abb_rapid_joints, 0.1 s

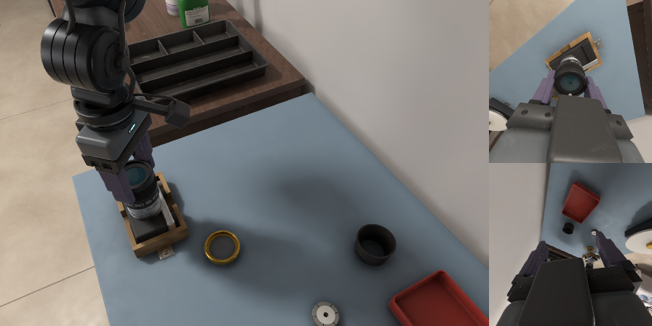R joints 46 39 -51 80 -72 -6 165, 529 -172 217, 7 53 -85, -78 -50 -37, 94. L joints 30 64 -79 125 -62 -44 -86, 215 269 121, 0 0 -100, 68 74 0, 57. Torso joints 589. Base. Camera 212 -117 552, 28 59 -76, 89 -45 -1
T_ROB_R: MoveAbsJ [45.8,39.3,-51.4,79.7,-71.9,-6.1,165.4], vmax, fine, tool0;
T_ROB_R: g_MoveTo 94.0;
T_ROB_L: MoveAbsJ [29.7,63.9,-78.8,124.8,-62.3,-43.9,-85.8], vmax, fine, tool0;
T_ROB_L: g_MoveTo 57.3;
Set_torso [588.9];
Set_base [0.0,0.0,0.0];

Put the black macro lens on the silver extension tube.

T_ROB_L: MoveAbsJ [31.5,64.0,-81.0,124.4,-61.3,-43.4,-113.9], vmax, fine, tool0;
T_ROB_L: g_MoveTo 47.5;
Set_base [0.0,0.1,0.0];
